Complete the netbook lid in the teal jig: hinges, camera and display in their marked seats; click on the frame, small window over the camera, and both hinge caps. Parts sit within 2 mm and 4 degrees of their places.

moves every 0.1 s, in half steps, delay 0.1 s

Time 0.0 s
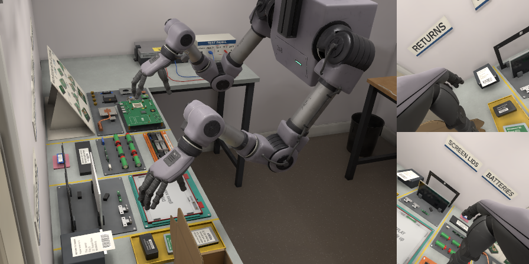C531 R467669597500600500405500469096t515488623i526605624m505606625r484606622l460602603e529674651 L485683476498600501587501550096t515512623i526395624m505394625r484394622l460398603e566677521

hold
Lm500502500
Lm500519499r501511501l500502501
Lm500544485r504542494l505524507
Lm500554462r505563467l511553495
Li500501500m500540457r503549448l512559467
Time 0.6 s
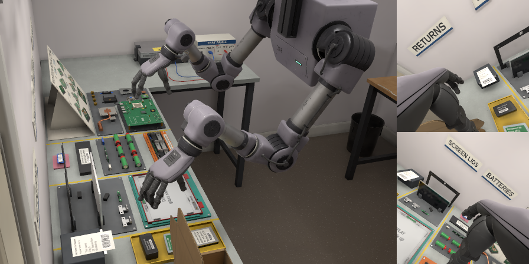C531 R467669597500600500405500469096t515488623i526605624m505606625r484606622l460602603e529674651 L485683476498600501587501550085t515512623i526395624m505429617r487425620l464414609e566677521

Lm500516470r501520458l507537454
Lm500504488r500503480l501509467
Li500499500m500501494r500501493l499498485
Lm500500495r500500495l500499494
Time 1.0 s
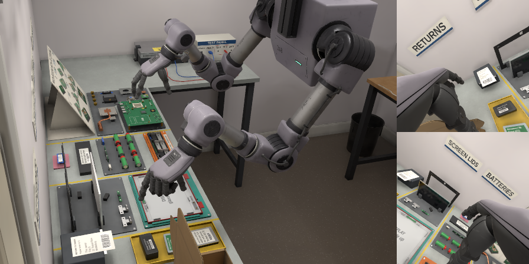C531 R467669597500600500405500469096t515488623i526605624m505606625r484606622l460602603e529674651 L485683476498600501587501550071t515512623i526396624m505456578r489460570l473463564e566677521

Rm500498500
Rm500481499r501490501l500498501 Lm500500499
Rm500456485r504458494l505476507
Rm500446462r505437467l511447495
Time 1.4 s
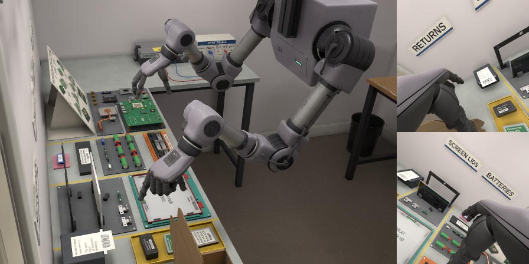C531 R467669597500600500405500469096t515488623i526605624m505593625r485599623l461600604e529674651 L485683476498600501587501550072t515512623i526395625m505456574r489460566l473463560e566677521

Ri500499500m500460457r503451447l512441467
Rm500483470r501479455l507464454
Rm500496488l501491467
Ri500501500m500499494r500500493l499501486
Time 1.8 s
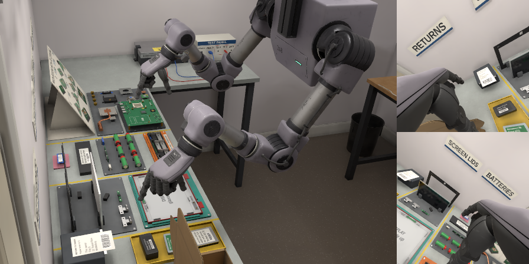C531 R467669597500600500405500469071t515488623i526604625m505543580r489540570l473536569e529674651 L485683476498600501587501550071t515512623i526395625m505457575r489460566l473463560e566677521

Ri500499501m500500495l500501494
R504504499497504497500t500503501i499492501 L504496491497496503500t500497501i500504501
R510512494489512493500t500507501i499488501 L514488479491488510500t500493501i499507501
R517520492482520489500t500510501i499488500 L521480466485482517500t500490501i499509501
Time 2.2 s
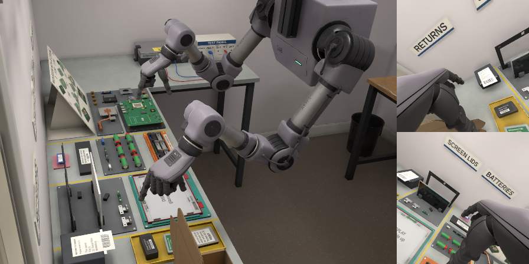C531 R467670597501600498404500471067t515489624i525599626m505543574r489540566l473538560e529674652 L485682474496600499585504552068t515511624i526398625m505457575r489460566l473463560e566677521

R522524493479526486500t500511501i499490500 L525474459481478520500t500489500i499510500
R524528494477530484500t500510500i499490500 L526464455478478523500t500490500i499510500
R526530494477530484500t500510500i499490500 L528458454475478525500t500490500i499510500
R526528494479530484500t500511500i499489500 L530454456474480522500t500490500i499510500
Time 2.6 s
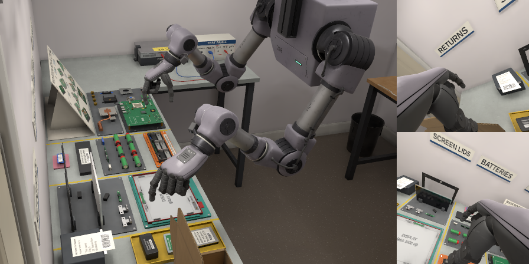C531 R472675594509598482401507489046t515503625i524585626m505543574r489540566l473538560e534676654 L490676465482597484575524562048t515497624i524411626m505457575r489460566l473463560e573680521

R526526496479528484500t500511500i499489500 L529450460474482522500t500489500i499510500
R524524496480530482500t500510500i500495500 L530444462473484524500t500489500i499510500
R524524496480530482500t500509500i500496500 L533442467471486526500t500490500i500505500
R522522493480530482500t500503500i499492499l500500499 L536436472469488525500i500505500
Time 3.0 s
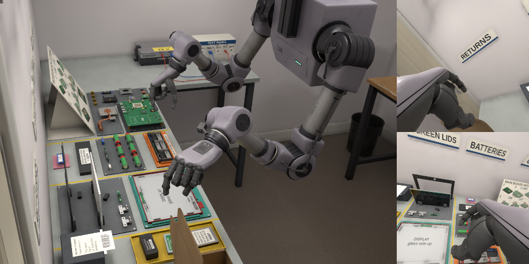C531 R478680593514593465402518508028t515516625i523574626m505543574r489540566l473538560e540678657 L495665456470588464560547564028t515484624i523424626m505457575r489460566l473463560e580683520

R522520495482530483500t502523494i498472491m500500498r500501498l500500498 L535434478469490523500i499509498m500500499l500500499
R520518495482532483500t500499500i500501500m500500501r500501500l500499500 L533428484469494523500t502476494i498530491m500500497r500500497l500500498
R518516494481532485500t499498501i501510502m500500501l500500501 L534426490469496523500t499500500i500501500m500500499r500501500l500500499
R517514496481532485500t499492502r500500501l500500501 L533426498467498525500m500500501r500500501l500500501
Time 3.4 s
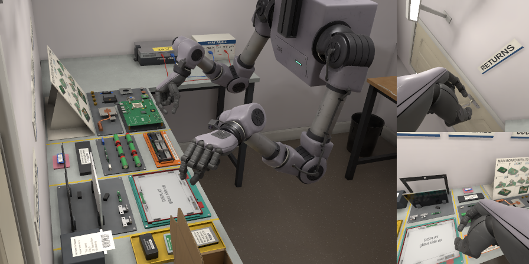C531 R482684591515585449409532526012t516526623i522562624m505543574r489541566l473537559e545679659 L502650451458572444547570554003t516468622i521444621m505456573r489460565l473463559e588684518

R515510498481530485500 L532426506467500523500t499511502i501485504l500500501
R513510497481530485500 L530424514465502522500
R510508494481532485500 L528424521464506520500
R510506494481532485500 L524426529465508518500
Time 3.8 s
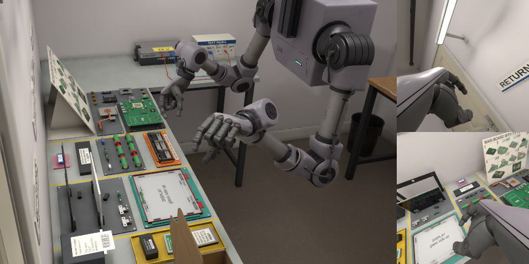C531 R485686589511575435420546539021t515522624i523571625m505543574r489541566l473538560e549679661 L508633452448549430534587536020t515478624i523429626m505456574r489460566l473463559e596685515

R507502496481532485500 L522428536465510516500
R503500497481532485500 L518434544465512514500
R499496496481532485500 L518436552465516514500
R496492493481532487500 L514442557466518512500
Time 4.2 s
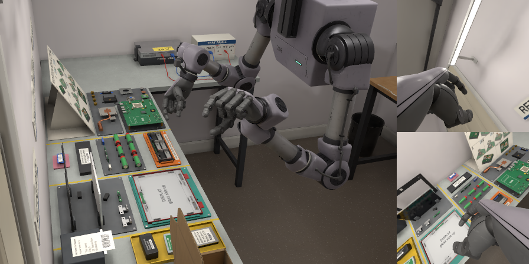C531 R486686588502564424437560549021t515522624i523571625m505543574r489541566l473538560e552680662 L512617460439524425526596510021t515478624i523429626m505456574r489460566l473463559e604685513

R494490492480532489500 L510448565465520510500
R494490492479532486500 L505460567466522506500
R493490494479532486500 L497474567467524500500
R491490494479532486500 L489490565470526495500
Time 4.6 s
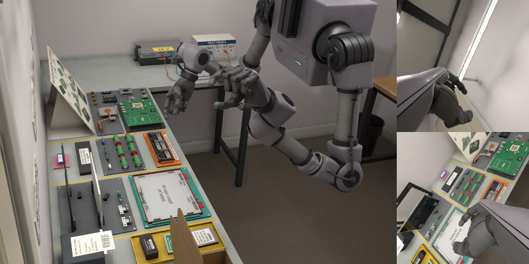C531 R484683586489553416455573552021t515522624i523571625m505543574r489541566l473538560e552680662 L514607473428503431520597484021t515478624i523429626m505456574r489460566l473463559e612684508

R493490496481530487500 L484502562473526491500
R495490497481532485500 L482510562474528489500e533480451
R495490497479532484500 L483514560474530487500e539470427
R493490494479530484500 L485518558475530485500e541454403
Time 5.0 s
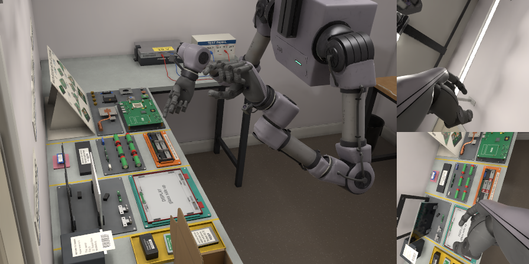C531 R482681585474543413474583549021t515522624i523571625m505543574r489541566l473538560e552680662 L511607487416496446520590461021t515478624i523429626m505456574r489460566l473463559e618682503

R494492499481530485500 L489518559476530488500e536440390
R496494499485522488500 L492514547482524491500
R499498498493510494500 L496506522
hold
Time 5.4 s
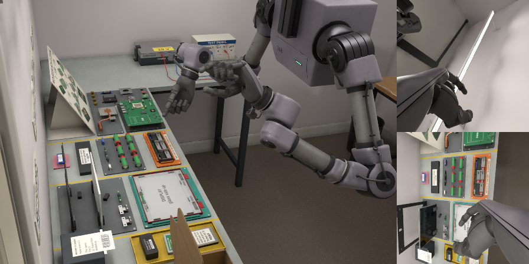C531 R481679584462535414490591541021t515522624i523571625m505543574r489541566l473538560e552680662 L509611498408495462518582445021t515478624i523429626m505456574r489460566l473463559e625672485

R500500502500500500500 L500500500500502500500
hold
hold
R500498500498502500500 L499500504498502500500
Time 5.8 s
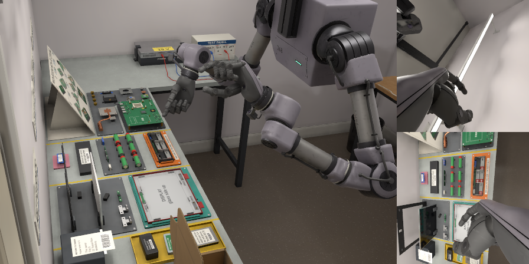C531 R481679585462535414491591541021t515522624i523571625m505543574r489541566l473538560e552680662 L509611498407495463518581445021t515478624i523429626m505456574r489460566l473463559e625670482

R498496500491512494500 L499506527491512496500
R497494497485524488500 L500512549483524494500
R496494499482530483500 L503514563477530492500
R496494499480530482500 L504512565477532494500
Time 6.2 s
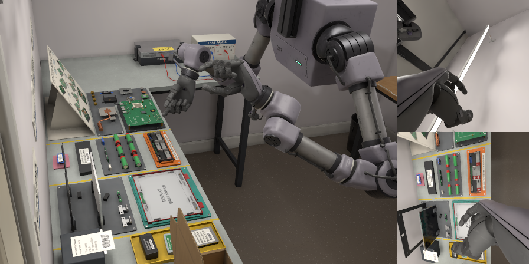C531 R480678585454531417500594534021t515522624i523571625m505543574r489541566l473538560e552680662 L509612506404495473514576437021t515478624i523429626m505456574r489460566l473463559e626665475

R496494501482526483500 L503516563477530492500
R498496500484524483500 L502520558478526490500
R498496500483524485500 L502518542482518489500
R498496500482526483500 L501510519
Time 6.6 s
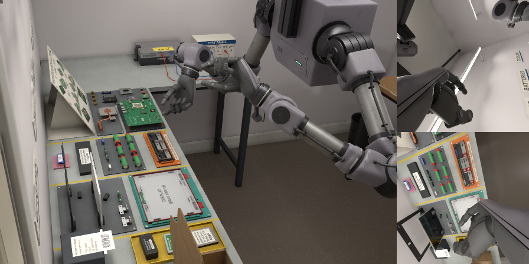C531 R479677585442527423517596520021t515522624i523571625m505543574r489541566l473538560e552680662 L509616519400497493504564423021t515478624i523429626m505456574r489460566l473463559e624652462

R500496502486522484500
hold
hold
R500500500500500500500
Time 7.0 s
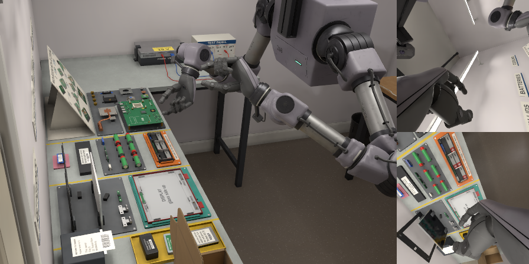C531 R478676585436525428527596509021t515522624i523571625m505543574r489541566l473538560e552680662 L509617520400499495504563422021t515478624i523429626m505456574r489460566l473463559e624649459

hold
hold
R500500500495508495500 L487512486499492496500
R500498500488516489500 L476524473497482489500
R500498500486522484500 L467536461494474482500e492534525
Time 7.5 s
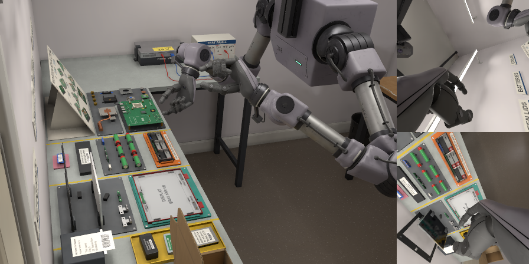C531 R478676585433525430530595506021t515522624i523571625m505543574r489541566l473538560e552680662 L508618518400501491508562422021t515478624i523429626m505456574r489460566l473463559e624650460

R500496500484524481500 L467546459494472476500e489548534
R500496498482526481500 L469556461492474473500
R502496499480526481500 L473560466493478471500
R502498499480526481500 L479566470492482467500
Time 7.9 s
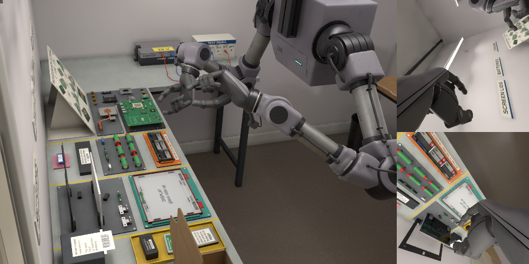C531 R478676586425526439541590488021t515522624i523571625m505543574r489541566l473538560e552680662 L501629510405516472532555423021t515478624i523429626m505456574r489460566l473463559e622657466

R502498500481526479500 L482568475490486465500
R502498500483526479500 L487568484490490465500
R504498499483524479500 L494570492490494465500
R504498499483524479500 L500570500491500463500
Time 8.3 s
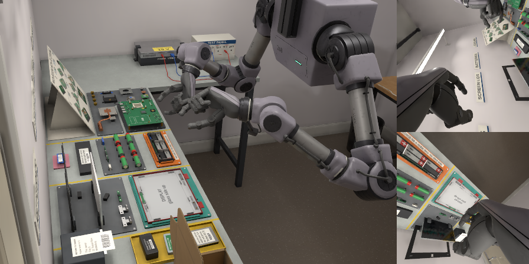C531 R478675586419531450550580468021t515522624i523571625m505543574r489541566l473538560e552680662 L498644505415536462551539423021t515478624i523429626m505456574r489460566l473463559e619665473

R504500499481524479500 L504570507491504463500
R505498497481524479500 L507566514491510463500
R507498498481524477500 L511564521492514465500
R505498497483524477500 L516556527494520467500
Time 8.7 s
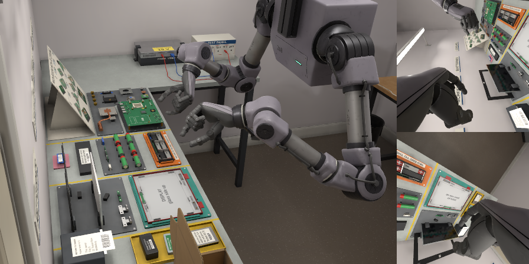C531 R479675586416538460554566449021t515522624i523571625m505543574r489541566l473538560e553680662 L500659507425555462555519419021t515478624i523429626m505456574r489460566l473463559e615672481

R505498497483524477500 L517550531495522470500
R507498498481524477500 L520546534495526472500
R507498498481522477500 L521542538497528472500
R509498496482522475500 L522532536498526477500
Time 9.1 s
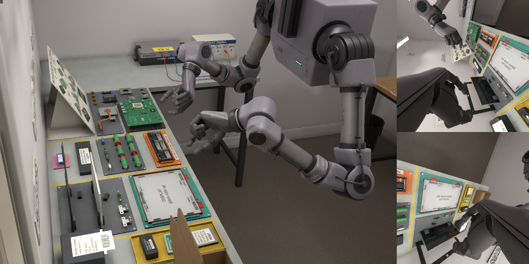C531 R480675586417547469554550432021t515522624i523571625m505543574r489541566l473538560e552680662 L504670513432568471543505410021t515478624i523429626m505456574r489460566l473463559e611677489

R508498494482522475500 L517524531498522483500
R508498494482522475500 L510514517500514492500
R509498496484522475500 L505504505501506496500
R510496494484522475500
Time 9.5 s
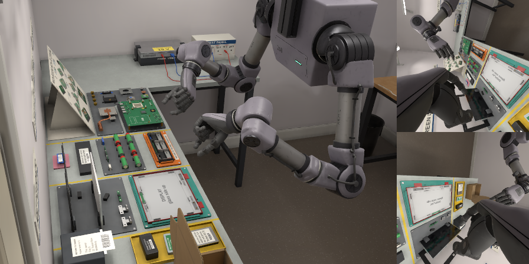C531 R482675585422558475549530418021t515522624i523571625m505543574r489541566l473538560e552680662 L507674519436574480531501405021t515478624i523429626m505456574r489460566l473463559e608680495

R508496494484522475500
R510496494482522475500
R510496494482520475500
R510496494485518478500
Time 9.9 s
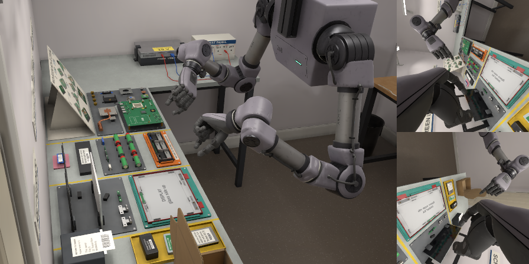C531 R485675584430568479539511408021t515522624i523571625m505543574r489541566l473538560e552680662 L507674519436574480531500405021t515478624i523429626m505456574r489460566l473463559e608680495

R506496493488514481500
R503498495492508490500
hold
R501500502
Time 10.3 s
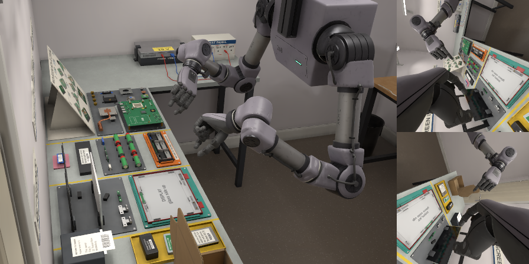C531 R486675583436574479531500405021t515522624i523571625m505543574r489541566l473538560e552680661 L507674519436574480531500405021t515478624i523429626m505456574r489460566l473463559e608680495

R501500502500500500500
R500500500
B500499501
B503495511
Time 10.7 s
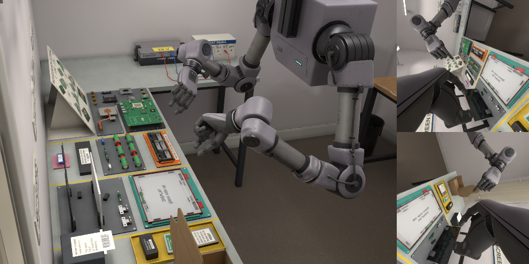C531 R486675583436574479531500405021t515522624i523571625m505543574r489541566l473538560e552680662 L507674519436574480531500405021t515478624i523429626m505456574r489460566l473463559e608680495

B509487528
B516479546
B519474557
B518475555
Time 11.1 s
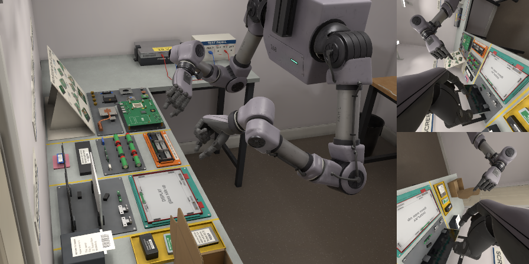C531 R481675577438574474540500408021t515522624i523571625m505543574r489541566l473538560e542680662 L508674515438574474540501408021t515478624i523429626m505456574r489460566l473463559e609680499

B514480543
B508488526
hold
hold
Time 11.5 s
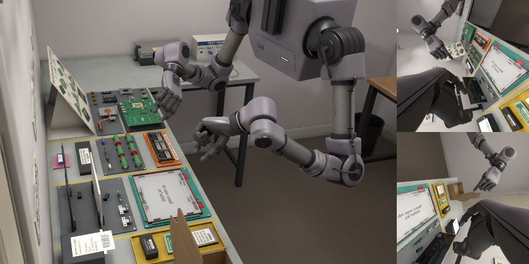C531 R474674570442574467550500413021t515522624i523571625m505543574r489541566l473538560e524680660 L508674512441574467549501413021t515478624i523429626m505456574r489460566l473463559e612680507

hold
hold
hold
hold
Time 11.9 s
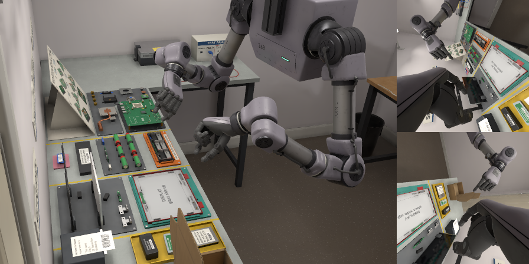C531 R475675570442574467549500413021t515522624i523571625m505543574r489541566l473538560e525680660 L509674511441574467549500413021t515478624i523429626m505456574r489460566l473463559e612680507

R500502500 L500502500
R500510500e500512500 L500510500e500512500
R500524500e500526500 L500526500e500526500
R500534500e498536500 L500534500e500536498
R500530500e498532500 L500530500e499532498
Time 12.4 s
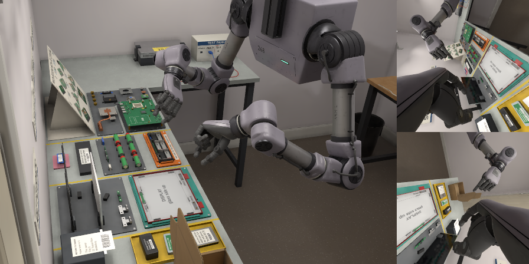C531 R475678570442574467549500413021t515522624i523571625m505543574r489541566l473538560e525682660 L509678511441574467549500413021t515478624i523429626m505456574r489460566l473463559e612682507

R500516500 L500516500
R500504500
hold
hold
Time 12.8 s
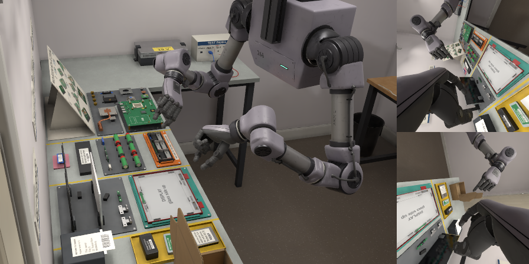C531 R475681570442574467549500413021t515522624i523571625m505543574r489541566l473538560e525686660 L508681511441574467549500413021t515478624i523429626m505456574r489460566l473463559e612686507

hold
R496512491500502500500
R489526479499504498500
R481546462497508495500
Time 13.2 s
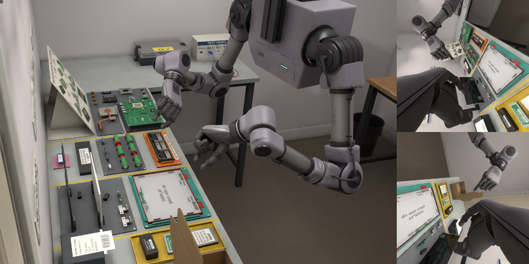C531 R474683569441574468549500413021t515522624i523571625m505543574r489541566l473538560e525687659 L508681512441574467549500413021t515478624i523429626m505456574r489460566l473463559e612686507

R472562449497512495500
R468574440497514495500
R465580435498514493500
R463582435498516493500
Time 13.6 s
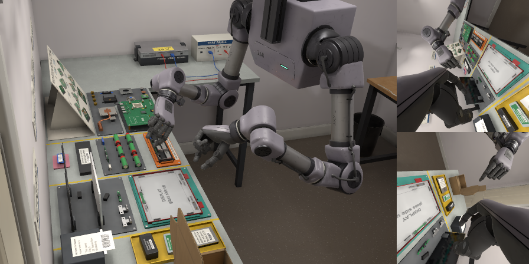C531 R469696558442576471541496409021t515522624i523571625m505543574r489541566l473538560e533691646 L509681511441574467549500413021t515478624i523429626m505456574r489460566l473463559e612686507

R463582435497516495500
R463582435497516495500
R463582435497516495500
R462580437497516495500
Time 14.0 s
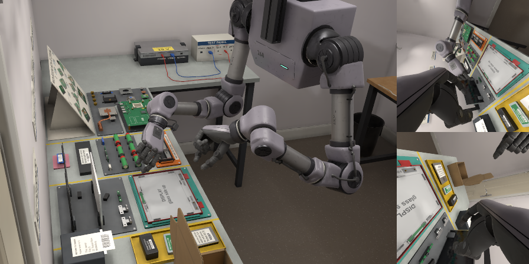C531 R461713545443578476531493405021t515522624i523571625m505543574r489541566l473538560e537692630 L509681511441574467549500413021t515478624i523429626m505456574r489460566l473463559e612686507

R462582437495516495500
R468576446496516493500
R474568458498516493500
R484552473497514495500
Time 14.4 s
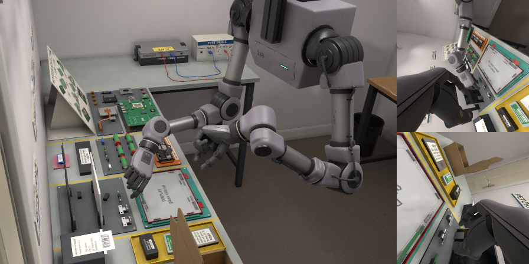C531 R454729533445581480520490403021t515522624i523571625m505543574r489541566l473538560e533690619 L509681511441574467549500413021t515478624i523429626m505456574r489460566l473463559e612686507

R491532487499510498500
R497516497498506500500
hold
hold
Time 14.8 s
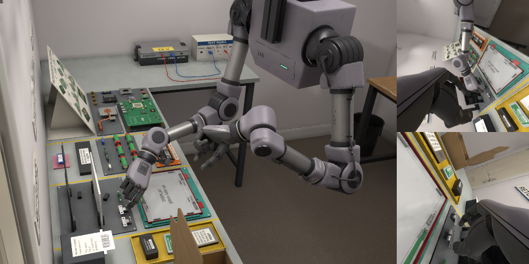C531 R452735530445582482513488402021t515522624i523571625m505543574r489541566l473538560e531689616 L509681512441574467549500413021t515478624i523429626m505456574r489460566l473463559e612686507

hold
R500506502
R497514503
R498522501
R498526501
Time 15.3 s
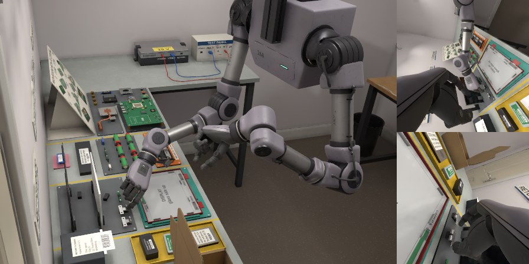C531 R452737531445581482513488402021t515522624i523571625m505543574r489541566l473538560e531689616 L509681511441574467549500413021t515478624i523429626m505456574r489460566l473463559e612686507

R500522500
R500516502502498500500
R500506500
R500502500
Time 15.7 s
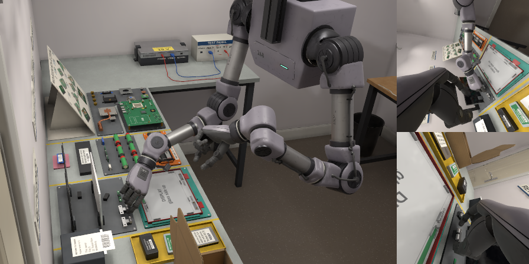C531 R452741531445582482514488402021t515522624i523571625m505543574r489541566l473538560e530689616 L509681511441574467549500413021t515478624i523429626m505456574r489460566l473463559e612686507

hold
Rt500504500i500497500
Rt500506500i500495500
hold
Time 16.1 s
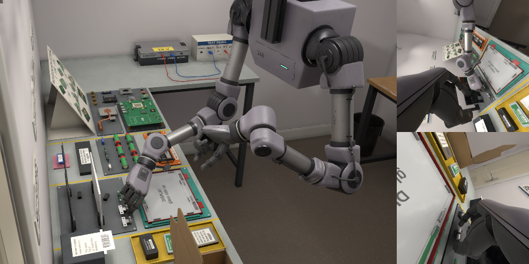C531 R452741531445582483514489402018t515524624i523570626m505543574r489541566l473538560e530688616 L509681511441574467549500413021t515478624i523429626m505456574r489460566l473463559e612686507

Rt500505500i500495500
Rt500504500i500495500
Rt500504500i500495500
Rt500501499i500498499
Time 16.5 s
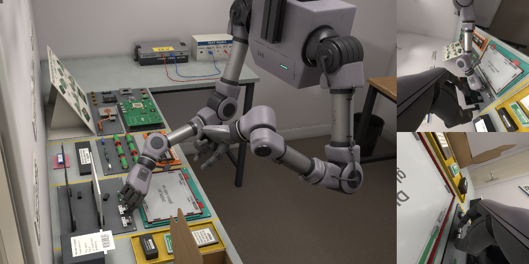C531 R452741531445582483514489402010t515529625i522565626m505543574r489541566l473538560e530688616 L509681511441574467549500413021t515478624i523429626m505456574r489460566l473463559e612686507

Rt501506498i500495498m500500498r500500498l500500499
Rt501510497i499491497m500500497r500500497l500500497
Rm500500497r500500497
Rm500500497r500500497l500500497
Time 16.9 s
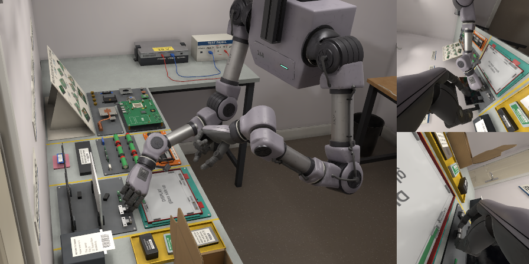C531 R452741531445582483514489402009t515530624i522564625m505543572r489541564l473538558e530688616 L509681511441574467549500413021t515478624i523429626m505456574r489460566l473463559e612686507

Rm500500497r500500497l500500498
Rm500500497r500500497l500500498
Rm500500497r500500497l500500498
hold
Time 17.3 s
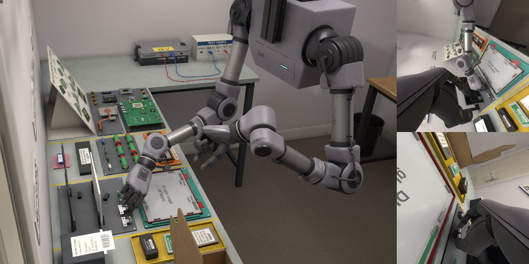C531 R452741531445582483514489402009t514530624i522564625m505544568r489541560l473538555e530688616 L509681511441574467549500413021t515478624i523429626m505456574r489460566l473463559e612686507

R500496500t502509498m500500497r500501497l500501498 L494506500
R500490500 L483516502
R501480502m500500497r500501498l500501498 L464534505502500499500
R503470505 L441556506504500499500
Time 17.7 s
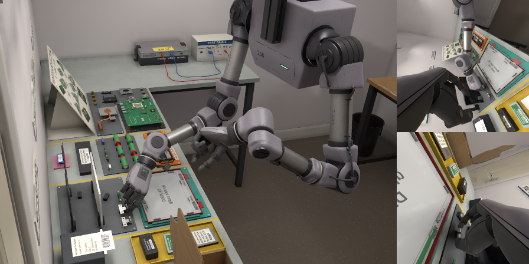C531 R452740531445581483514489402008t514530624i522564625m505544565r488542557l473539553e530689616 L506683512441574467549500413021t515478624i523429626m505456574r489460566l473463559e611687509

R514470518 L428570506506500500500
R530476535i499491497m500501499r500501499l500501499 L422576507506500500500
R552486555 L419582508505500497500
R567496571500500502500 L417580510505500497500
